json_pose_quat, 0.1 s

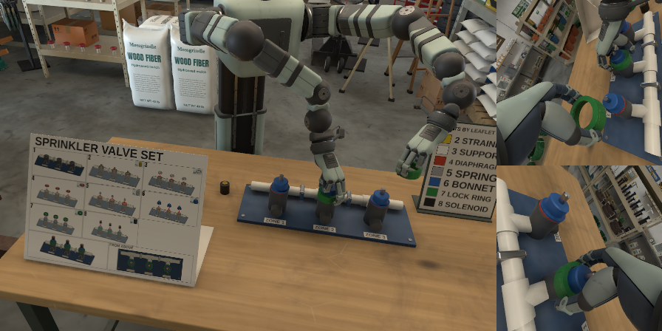R 553 33 89, -1 -2 -100, 100 5 -1, 63, tips 13 1 105, 21 77 105, 5 77 105, -9 36 47. L 634 195 199, 1 -1 -100, -36 93 -1, 54, tips 13 -6 105, 20 -73 105, 5 -72 105, -8 -35 51. Base. Camera 1171 -449 707, -76 30 -58, 33 94 4
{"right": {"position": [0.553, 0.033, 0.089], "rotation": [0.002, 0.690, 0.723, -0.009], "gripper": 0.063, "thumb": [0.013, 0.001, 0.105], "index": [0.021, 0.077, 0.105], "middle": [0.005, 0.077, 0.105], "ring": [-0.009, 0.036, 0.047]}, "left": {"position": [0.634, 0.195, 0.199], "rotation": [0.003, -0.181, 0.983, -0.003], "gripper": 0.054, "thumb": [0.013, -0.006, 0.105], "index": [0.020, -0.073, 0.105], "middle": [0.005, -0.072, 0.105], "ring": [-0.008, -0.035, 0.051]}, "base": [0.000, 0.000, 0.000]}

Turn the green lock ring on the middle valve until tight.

{"right": {"position": [0.553, 0.033, 0.090], "rotation": [0.000, 0.510, 0.860, -0.006], "gripper": 0.067, "thumb": [0.013, -0.001, 0.105], "index": [0.020, 0.079, 0.105], "middle": [0.005, 0.079, 0.105], "ring": [-0.009, 0.035, 0.052]}, "left": {"gripper": 0.039, "thumb": [0.013, -0.011, 0.105], "index": [0.020, -0.071, 0.105], "middle": [0.006, -0.067, 0.105]}}
